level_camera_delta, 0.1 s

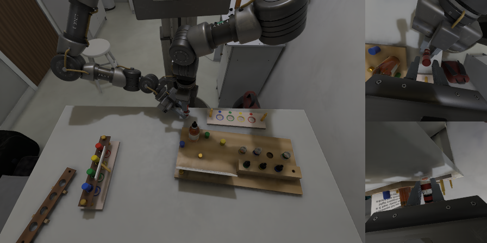R 4 641 457, 75 53 -40, 47 0 88, 23. L 6 574 455, 0 100 0, 27 0 96, 30. Base. Camera 666, -1 84 54, 100 1 0

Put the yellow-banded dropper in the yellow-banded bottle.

R500500500500500500477 L510484492500482500500 B500500500
